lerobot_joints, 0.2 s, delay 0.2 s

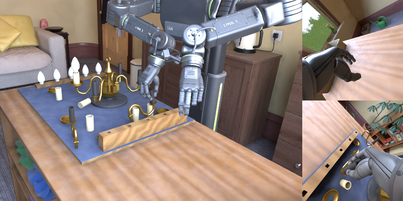R joints 85 -7 -104 85 62 -81 104, 435 151 130, -23 2 -97, 97 -9 -23, 11, tips 13 27 104, 20 50 105, 5 51 105, -8 33 51, -18 33 46. L joints 112 64 -128 105 54 -67 92, 541 389 198, 0 1 -100, -77 -64 0, 36, tips 13 -15 105, 20 -64 106, 5 -64 105, -8 -34 56, -18 -33 50. Torso joints 753. Base. Camera 1094 820 521, -64 -65 -40, -73 69 4
{"right_j1.pos": 84.6, "right_j2.pos": -7.5, "right_j3.pos": -104.1, "right_j4.pos": 85.4, "right_j5.pos": 61.8, "right_j6.pos": -81.1, "right_j7.pos": 104.3, "right_grip.pos": 14, "right_thumb_x.pos": 13.2, "right_thumb_y.pos": 26.5, "right_thumb_z.pos": 103.9, "right_index_x.pos": 20.2, "right_index_y.pos": 49.9, "right_index_z.pos": 105.2, "right_middle_x.pos": 4.8, "right_middle_y.pos": 51.1, "right_middle_z.pos": 105.2, "right_ring_x.pos": -7.8, "right_ring_y.pos": 33.4, "right_ring_z.pos": 50.8, "right_little_x.pos": -17.5, "right_little_y.pos": 32.8, "right_little_z.pos": 46.0, "left_j1.pos": 111.6, "left_j2.pos": 64.4, "left_j3.pos": -127.7, "left_j4.pos": 105.4, "left_j5.pos": 54.5, "left_j6.pos": -66.9, "left_j7.pos": 91.9, "left_grip.pos": 45, "left_thumb_x.pos": 12.8, "left_thumb_y.pos": -14.8, "left_thumb_z.pos": 104.7, "left_index_x.pos": 19.5, "left_index_y.pos": -63.6, "left_index_z.pos": 105.7, "left_middle_x.pos": 5.2, "left_middle_y.pos": -63.6, "left_middle_z.pos": 105.1, "left_ring_x.pos": -8.4, "left_ring_y.pos": -33.7, "left_ring_z.pos": 55.5, "left_little_x.pos": -18.1, "left_little_y.pos": -32.8, "left_little_z.pos": 50.2, "t1.pos": 752.8, "forward.pos": 0.0, "left.pos": 0.0, "turn_left.pos": 0.0}

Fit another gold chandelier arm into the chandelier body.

{"right_j1.pos": 85.8, "right_j2.pos": -7.5, "right_j3.pos": -104.0, "right_j4.pos": 85.8, "right_j5.pos": 63.1, "right_j6.pos": -81.2, "right_j7.pos": 104.3, "right_grip.pos": 0, "right_thumb_x.pos": 14.1, "right_thumb_y.pos": 42.2, "right_thumb_z.pos": 99.1, "right_index_x.pos": 18.0, "right_index_y.pos": 40.7, "right_index_z.pos": 102.3, "right_middle_x.pos": 4.8, "right_middle_y.pos": 42.1, "right_middle_z.pos": 101.2, "right_ring_x.pos": -8.8, "right_ring_y.pos": 34.3, "right_ring_z.pos": 48.3, "right_little_x.pos": -17.5, "right_little_y.pos": 33.8, "right_little_z.pos": 44.0, "left_j1.pos": 111.9, "left_j2.pos": 64.4, "left_j3.pos": -127.7, "left_j4.pos": 105.4, "left_j5.pos": 54.6, "left_j6.pos": -67.0, "left_j7.pos": 91.7, "left_grip.pos": 45, "left_thumb_x.pos": 13.0, "left_thumb_y.pos": -14.5, "left_thumb_z.pos": 104.7, "left_index_x.pos": 19.5, "left_index_y.pos": -63.8, "left_index_z.pos": 105.7, "left_middle_x.pos": 5.2, "left_middle_y.pos": -63.7, "left_middle_z.pos": 105.2, "left_ring_x.pos": -8.5, "left_ring_y.pos": -33.6, "left_ring_z.pos": 56.0, "left_little_x.pos": -18.0, "left_little_y.pos": -32.8, "left_little_z.pos": 50.7, "t1.pos": 751.5, "forward.pos": 0.2, "left.pos": 0.1, "turn_left.pos": 0.0}
